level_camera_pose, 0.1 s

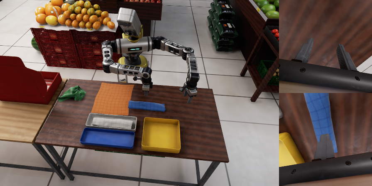R 50 1022 971, 0 100 0, 9 0 100, 0. L 352 1022 928, -3 100 2, -27 -2 96, 55. Base. Camera 1159, 0 72 69, 100 0 0
R512755493500600500509500600000 L588756482497600502473498596055 B500500500

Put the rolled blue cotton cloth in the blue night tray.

L587756482496600502457497590059
